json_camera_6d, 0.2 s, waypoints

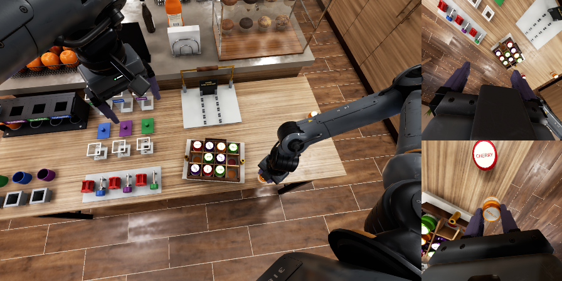R 223 141 778, 0 40 92, 66 69 -30, 38. L -170 -81 430, 0 40 91, 80 -55 24, 94. Base. Camera 1605, 0 -40 -91
{"right": {"position": [0.223, 0.141, 0.778], "rotation": [0.755, -0.599, 0.267, 0.656, 0.692, -0.301], "gripper": 0.038}, "left": {"position": [-0.170, -0.081, 0.430], "rotation": [-0.602, -0.730, 0.323, 0.798, -0.551, 0.243], "gripper": 0.094}, "base": [0.000, 0.000, 0.000]}

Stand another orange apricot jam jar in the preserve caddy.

{"right": {"position": [0.218, 0.129, 0.752], "rotation": [0.755, -0.598, 0.269, 0.656, 0.692, -0.302], "gripper": 0.000}, "left": {"position": [-0.170, -0.081, 0.431], "rotation": [-0.602, -0.730, 0.323, 0.798, -0.551, 0.243], "gripper": 0.094}, "base": [0.000, 0.000, 0.000]}
